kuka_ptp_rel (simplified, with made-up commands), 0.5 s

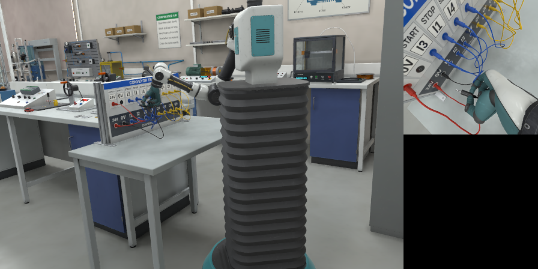R joints 17 15 102 1 -98 131, 520 -356 972, 68 27 -68, -31 -74 -60, 0, tips 17 36 106, 18 56 108, 6 45 63, -10 43 56, -22 42 51. Torso joints 432. Base. Camera 337 1447 1256, -6 -97 -25, -100 8 -6

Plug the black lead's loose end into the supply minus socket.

PTP_REL {A1 16.47, A2 -7.48, A3 -24.78, A4 -20.07, A5 -5.51, A6 1.34}
GRIP(0.0)
SET_thumb({thumb_x -0.9, thumb_y -6.8, thumb_z 5.0})
SET_index({index_x -2.2, index_y 6.2, index_z 4.2})
